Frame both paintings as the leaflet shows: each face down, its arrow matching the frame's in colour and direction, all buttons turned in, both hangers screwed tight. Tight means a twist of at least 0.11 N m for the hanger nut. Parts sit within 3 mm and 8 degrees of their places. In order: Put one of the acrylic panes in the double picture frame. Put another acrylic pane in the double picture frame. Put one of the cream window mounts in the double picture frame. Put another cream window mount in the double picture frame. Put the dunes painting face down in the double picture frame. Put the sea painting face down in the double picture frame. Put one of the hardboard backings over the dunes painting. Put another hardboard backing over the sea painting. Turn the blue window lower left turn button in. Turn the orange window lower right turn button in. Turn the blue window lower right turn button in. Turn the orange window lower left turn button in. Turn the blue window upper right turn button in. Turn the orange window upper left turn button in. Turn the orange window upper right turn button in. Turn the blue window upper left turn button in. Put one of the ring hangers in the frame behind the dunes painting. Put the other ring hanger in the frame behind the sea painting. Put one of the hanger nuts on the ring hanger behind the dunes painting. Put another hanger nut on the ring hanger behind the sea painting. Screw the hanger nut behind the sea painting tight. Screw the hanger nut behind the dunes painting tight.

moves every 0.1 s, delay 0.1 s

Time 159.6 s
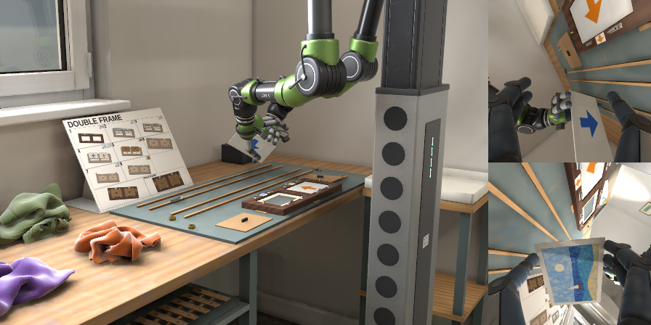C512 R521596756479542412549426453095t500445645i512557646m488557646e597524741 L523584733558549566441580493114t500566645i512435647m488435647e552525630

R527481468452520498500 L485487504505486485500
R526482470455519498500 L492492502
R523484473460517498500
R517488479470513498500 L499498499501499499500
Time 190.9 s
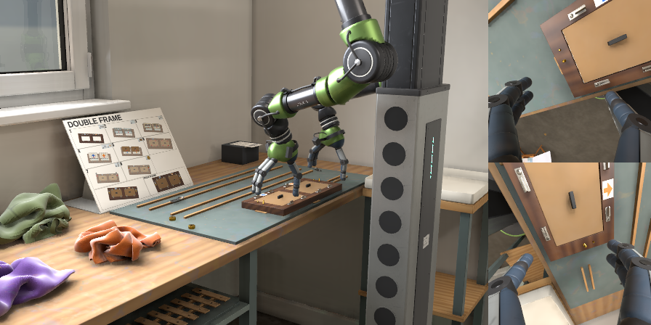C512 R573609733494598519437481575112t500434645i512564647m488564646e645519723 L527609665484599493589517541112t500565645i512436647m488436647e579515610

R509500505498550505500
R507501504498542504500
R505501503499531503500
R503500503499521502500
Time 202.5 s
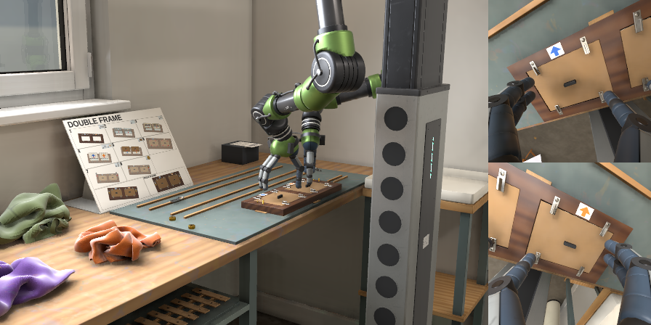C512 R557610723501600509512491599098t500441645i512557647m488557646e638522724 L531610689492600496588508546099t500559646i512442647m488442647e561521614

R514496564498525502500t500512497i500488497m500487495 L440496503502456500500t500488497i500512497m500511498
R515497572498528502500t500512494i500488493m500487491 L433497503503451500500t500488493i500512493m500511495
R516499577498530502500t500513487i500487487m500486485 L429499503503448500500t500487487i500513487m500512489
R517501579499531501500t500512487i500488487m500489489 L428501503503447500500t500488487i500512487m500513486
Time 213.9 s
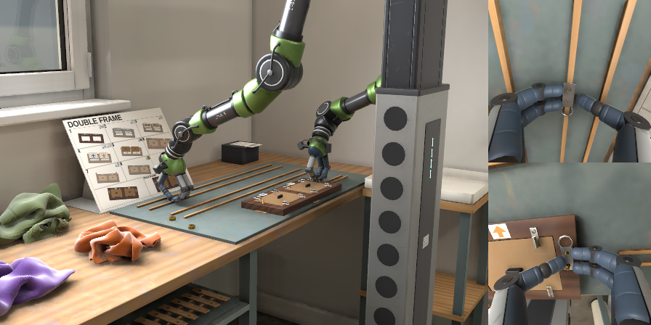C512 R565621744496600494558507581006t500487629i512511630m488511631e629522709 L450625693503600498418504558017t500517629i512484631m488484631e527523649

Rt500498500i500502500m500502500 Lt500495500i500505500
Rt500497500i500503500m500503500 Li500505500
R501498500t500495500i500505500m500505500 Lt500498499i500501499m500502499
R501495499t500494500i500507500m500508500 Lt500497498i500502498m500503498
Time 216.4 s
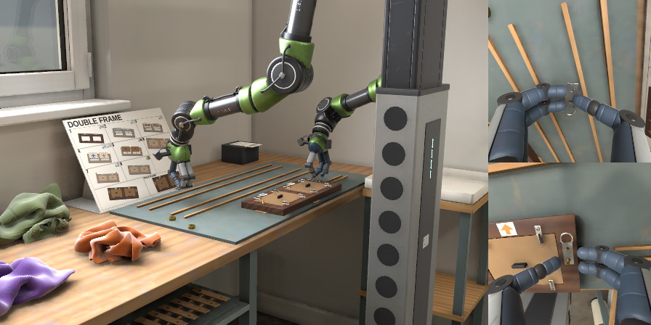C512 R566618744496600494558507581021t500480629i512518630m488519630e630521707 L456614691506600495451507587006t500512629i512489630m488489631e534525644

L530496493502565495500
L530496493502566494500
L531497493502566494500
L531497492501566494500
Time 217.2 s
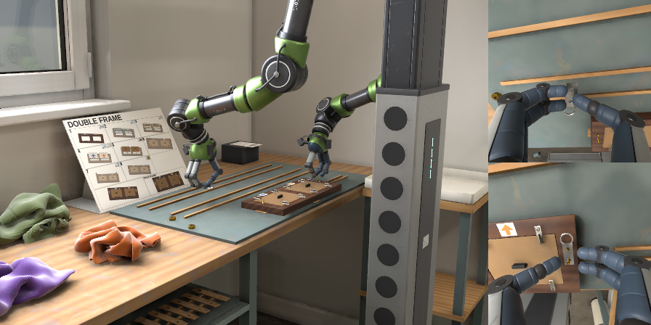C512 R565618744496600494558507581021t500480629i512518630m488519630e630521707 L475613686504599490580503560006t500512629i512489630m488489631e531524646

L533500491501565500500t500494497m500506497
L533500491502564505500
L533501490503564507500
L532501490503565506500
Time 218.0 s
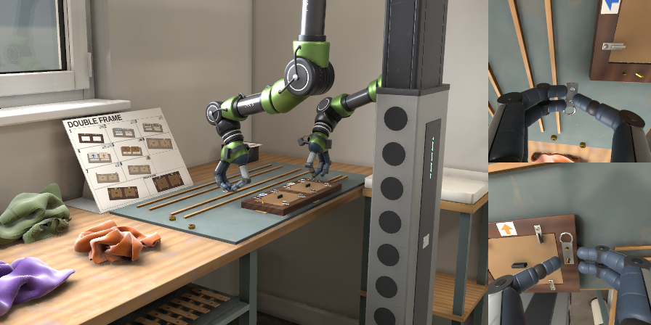C512 R566618744496600494558507581021t500480629i512518630m488519630e630521707 L494614681488599499570508429006t500512629i512489630m488489631e546526639

L530503492489564491500
L531504492489563491500
L529504492491560492500
L528504491495556494500
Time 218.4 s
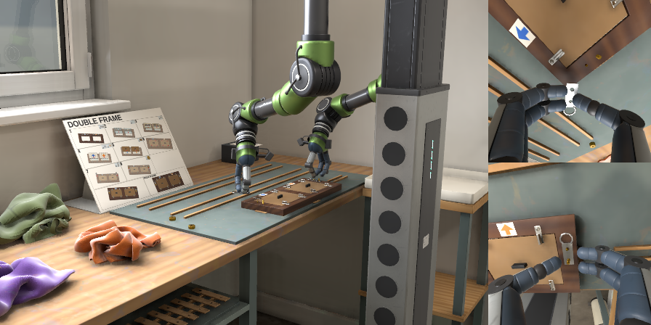C512 R565618744496600494558507581021t500480629i512518630m488519630e630521707 L504615679494600494507494400006t500512629i512489630m488489631e549526634

L524504492498549496500
L520504493500542497500
L514504495500531498500
L510505497500520498500
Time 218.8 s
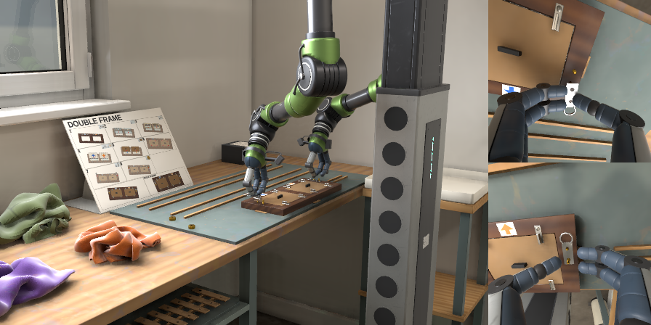C512 R566618744496600494558507581021t500480629i512518630m488519630e630521707 L512616676496600493454492411006t500512629i512489630m488489631e552525625

L506504498501511499500
L503502499
hold
hold
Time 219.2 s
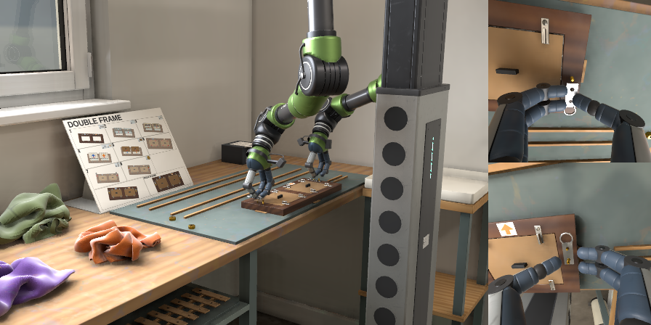C512 R566618744496600494558507581021t500480629i512518630m488519630e630521707 L513618676496600494443493418006t500512629i512489630m488489631e552524621

hold
hold
L500500500
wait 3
L503500498500501500500
L506500496500502500500
L507500495500503500500
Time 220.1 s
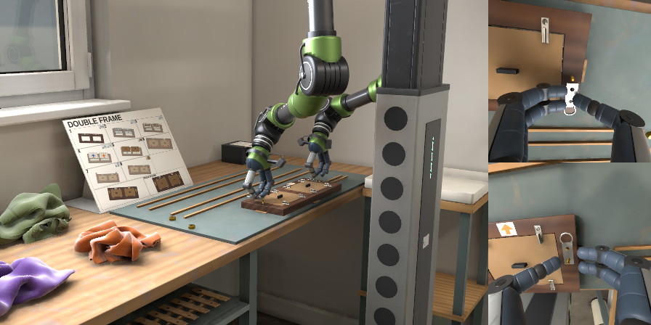C512 R566618744496600494558507581021t500480629i512518630m488519630e630521707 L513618676496600495443493418006t500512629i512489630m488489631e552524621

L507499495
hold
L503500498t500493496i500503499
L501501499
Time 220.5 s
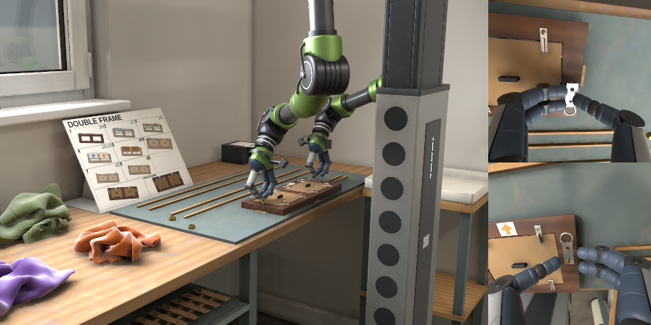C512 R566618744496600494558507581021t500480629i512518630m488519630e630521707 L515617674496600495440493420006t500512629i512489630m488489631e553524619

L501503499
L500504499
L500504500
L500505500
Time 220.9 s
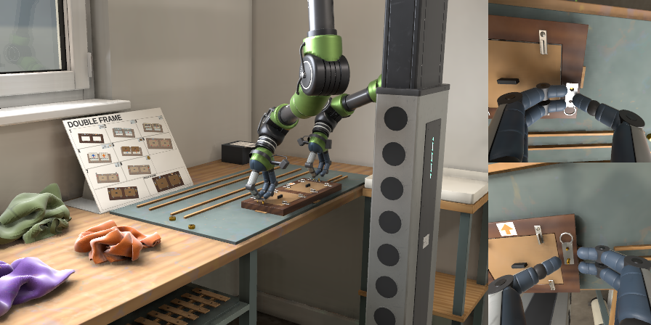C512 R566618744496600494558507581021t500480629i512518630m488519630e630521707 L516618674496600495440493420006t500512629i512489631m488489631e552524619

L500506500
L501506500
L501506500
hold
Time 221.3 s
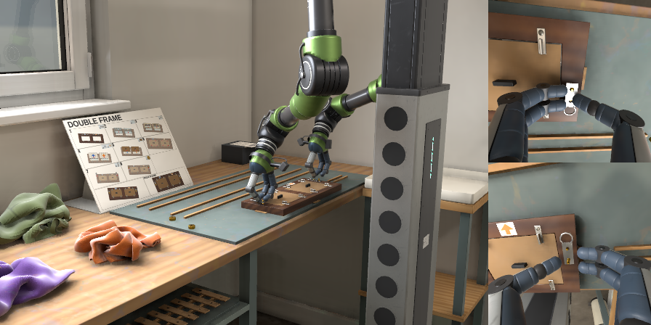C512 R566618744496600494558507581021t500480629i512518630m488519630e630521707 L516620674496600495440493420006t500512629i512489631m488489631e552524620

hold
hold
hold
Lt500497498i500502499m500503498
Lt500499500i500501500m500501500
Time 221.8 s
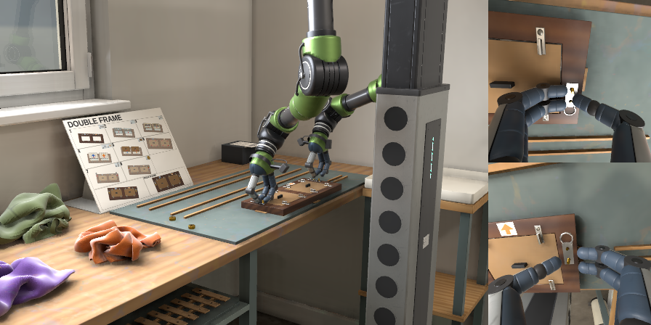C512 R566618744496600494558507581021t500480629i512518630m488519630e630521707 L516621674496600495440494420006t500512629i512489631m488489631e552524620

Lt500502500i500498500m500498500
Lt500503500i500497500m500497500
Lt500505500i500495500m500495500
Lt500506500i500494500m500493500
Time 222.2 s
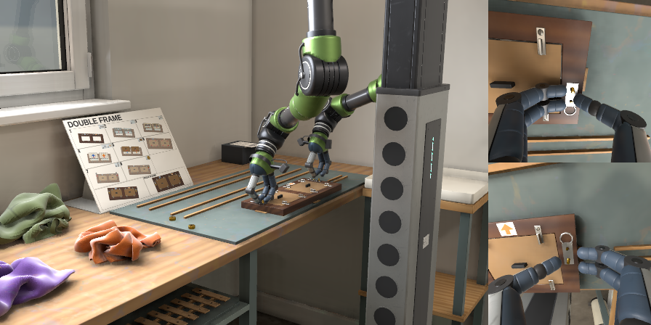C512 R566618744496600494558507581021t500480629i512518630m488519630e630521707 L516621674496600495440494420010t500514629i512487631m488487631e552524620

hold
hold
Lm500499500
hold
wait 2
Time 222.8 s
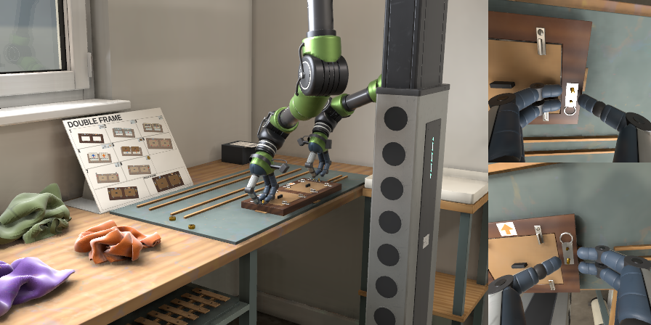C512 R566618744496600494558507581021t500480629i512518630m488519630e630521707 L516621674496600495440493420021t500520629i512482631m488481631e552524620

L500499499
L500496499
L500493499
L500489500
L498487499500498500500t500502500i500497500m500498500
L493486497500494500500
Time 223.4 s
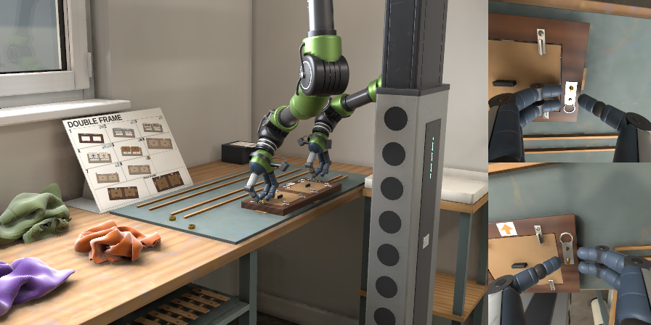C512 R566618744496600494558507581021t500480629i512518630m488519630e630521707 L516619674496600495440493420021t500520629i512482631m488481631e552524619

L483486493500484500500t500502500
L471488488501471501500
L460490483501459501500
L452493479501452501500
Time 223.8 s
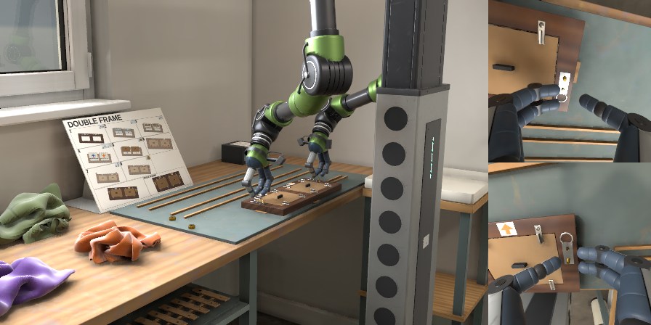C512 R566618744496600494558507581021t500480629i512518630m488519630e630521707 L511615672497600495453494412025t500522629i512479631m488480631e555524620

L448495477501448501500
L447497477501447501500
L446498476501447501500
L446499476501446501500
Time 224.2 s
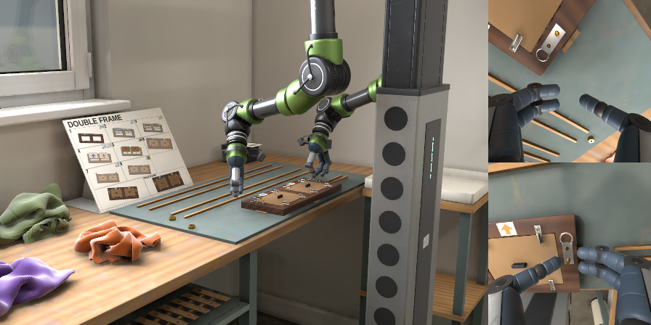C512 R566618744496600494558507581021t500480629i512518630m488519630e630521707 L496613666499600496505496400026t500522629i512479631m488480631e553525631

L446501476501446502500
L446502476502446503500
L447504476502447502500
L447505475501447501500
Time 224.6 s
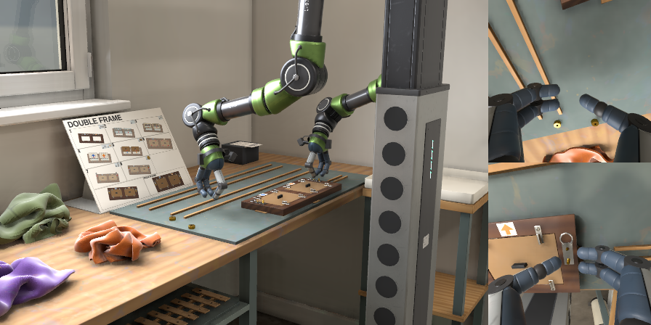C512 R565618744496600494558507581021t500480629i512518630m488519630e630521707 L478614659500600498560498420026t500522629i512479631m488480631e541526641

L449505476501449499500
L454505478501453499500
L462505482501462500500
L474504487501472501500
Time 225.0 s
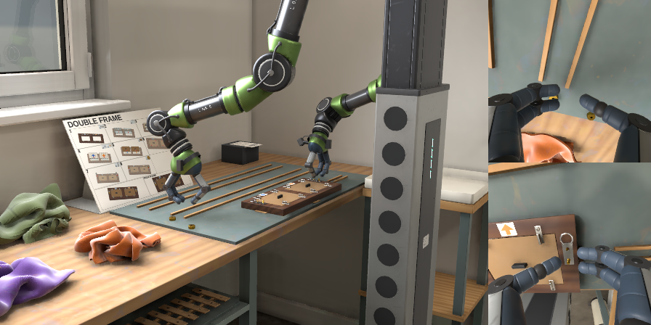C512 R565618744496600494558507581021t500480629i512518630m488519630e630521707 L462616651500600499594499465026t500522629i512479631m488480631e521523643

L484502492500483501500
hold
hold
L500499500500499500500
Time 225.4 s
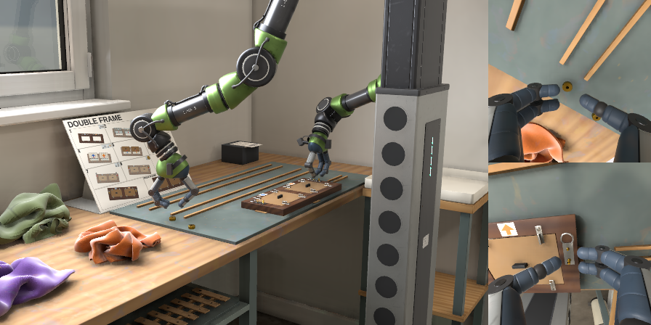C512 R565618744496600494558507581021t500480629i512518630m488519630e630521707 L454617648500600500599500490026t500522629i512479631m488480631e512520642

hold
hold
hold
hold
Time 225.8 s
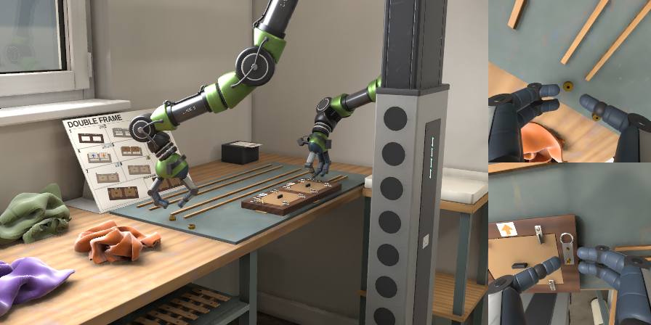C512 R565618744496600494558507581021t500480629i512518630m488519630e630521707 L454617648500600500600500491026t500522629i512479631m488480631e512519642

L501506500
L500513500
L500519500
L500521499
L500520499
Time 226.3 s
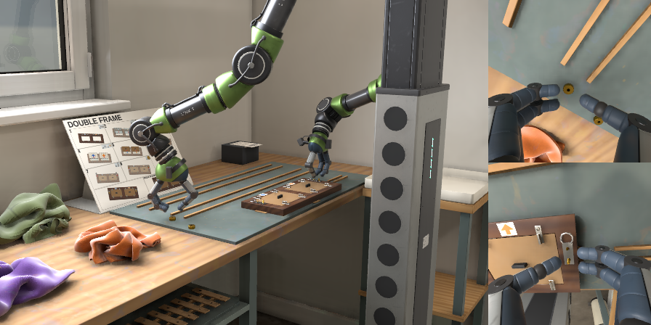C512 R565618744496600494558507581021t500480629i512518630m488519630e630521707 L454620648501600500600499491026t500522629i512479631m488480631e509518642

L501517499
hold
hold
hold
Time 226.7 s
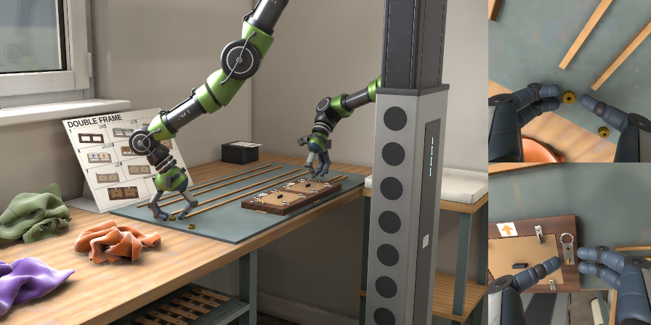C512 R565618744496600494558507581021t500480629i512518630m488519630e630521707 L454626648501600500600499491026t500522629i512479631m488480631e502515643

L501501500t500497501i500504500m500505500
Lt500496501i500505500
Li500505500m500505500
Lt500496501i500505500m500505500
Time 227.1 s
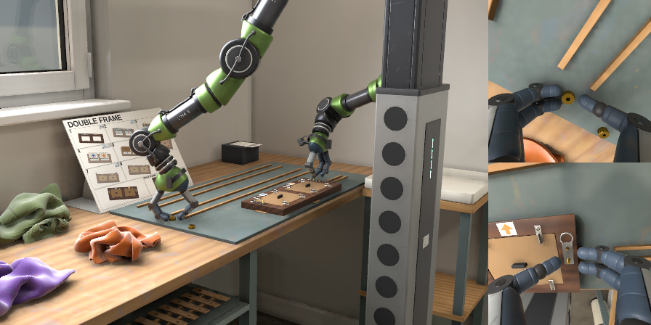C512 R566618744496600494558507581021t500480629i512518630m488519630e630521707 L454626648501600500600499491021t500520629i512481631m488483631e501515643

Lt500496501i500505500m500505500
Lt500496501i500505500m500505500
L500501500t500496501i500505500m500506500
Lt500501501i500505500m500501500
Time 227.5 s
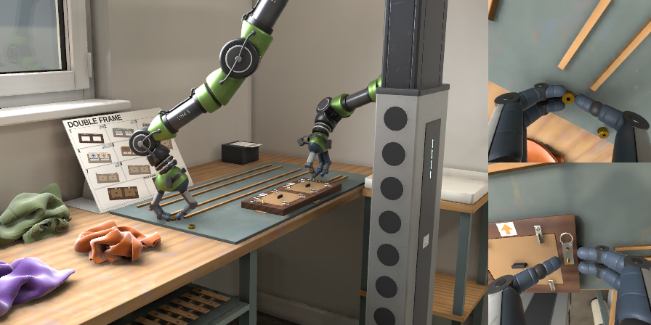C512 R566618744496600494558507581021t500480629i512518630m488519630e630521707 L454626648501600500600499491011t500515629i512487631m488488631e501515643

Lt500499500i500501499m500502499
Lt500497498i500502498m500503498
Lm500503498
Lt500496498i500503498
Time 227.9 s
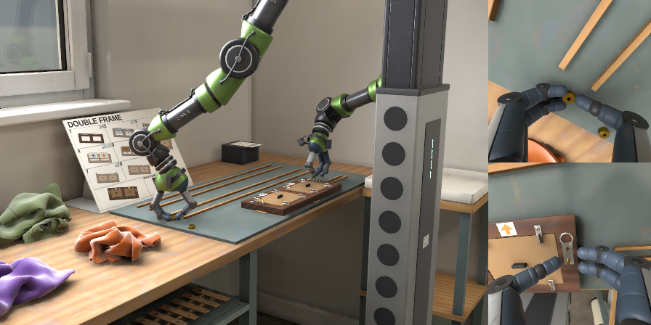C512 R565618744496600494558507581021t500480629i512518630m488519630e630521707 L454626648501600500600499491010t500515629i512488631m488489631e501515643

hold
hold
hold
hold
R500494503500501500500 L501498500t500495498i500504498m500504498
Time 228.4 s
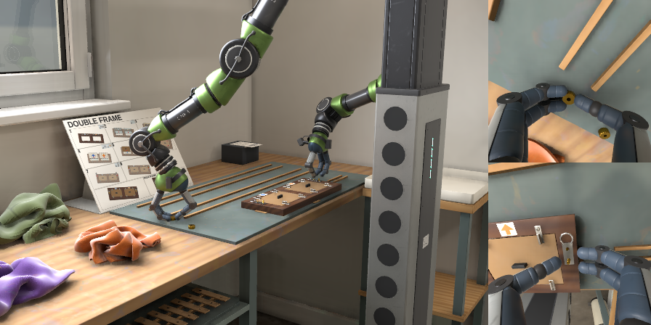C512 R565618744496600494558507581021t500480629i512518630m488519630e630521707 L454626648500600500600500491009t500515628i512488630m488489631e501515643

R500488510501503500500 L501495500
R498480525501506500500 L501492500i500505498
R497476542501510499500 L502488500t500495498
R500473557501514499500 L502484500i500505497
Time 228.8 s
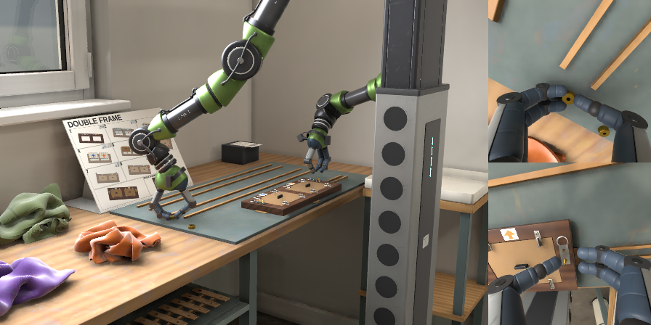C512 R565614749496600495561506579021t500480629i512518630m488519630e629521707 L454625648500600500600500491008t500514628i512488631m488489631e503516643

R507474566501517498500 L504479502t500497500i500504498
R520476567502519498500 L512475509500499501500m500503498
R533479564502521497500 L523472518
R549485554502521497500 L539476530501497504500t500496498m500504498
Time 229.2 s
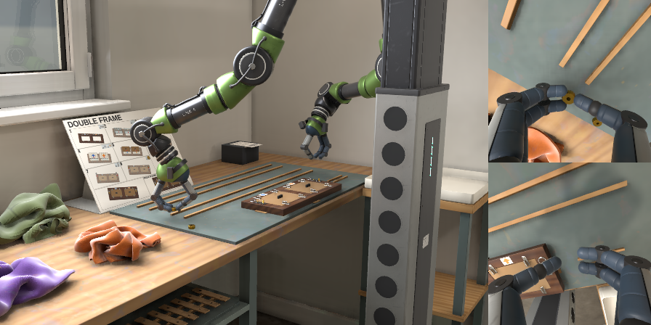C512 R567606769497600497575505566021t500480629i512518630m488519630e620523709 L455619649500600500600500491009t500514629i512488631m488489631e510519642

R560491543502521497500 L552481539502496507500i500505497
R562496530502518498500 L561486545502495507500t500495497
R557499519502515498500 L564488548502494505500
R543501511502510498500 L565490549502495500500
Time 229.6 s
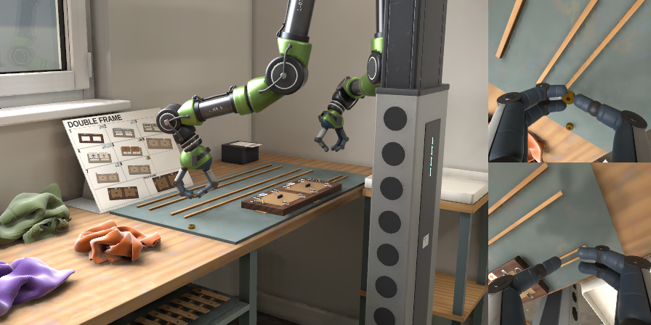C512 R585603783498600499588502548021t500480629i512519630m488519630e613524710 L471613661493600501600507495008t500514628i512488631m488489631e532525642

R529502506501507498500 L564493550501495497500m500505497
R516501503 L564495550500497494500
L564496550499497493500
L564497550500497494500
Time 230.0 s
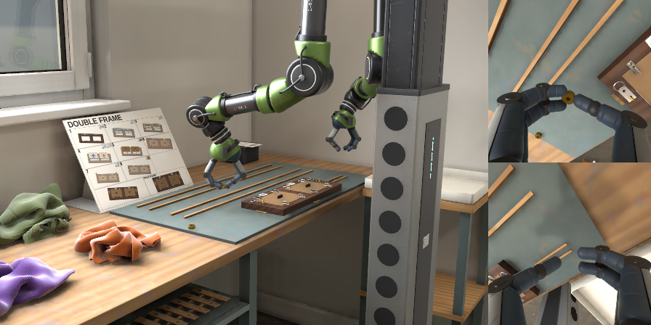C512 R594603785499600500591501541021t500480629i512518630m488519630e610524709 L491610677496600500600504500008t500513628i512488631m488489631e546526638

R501500499 L565498550500496496500
L565499550501496498500
L565501550501496499500
L566503550501496499500
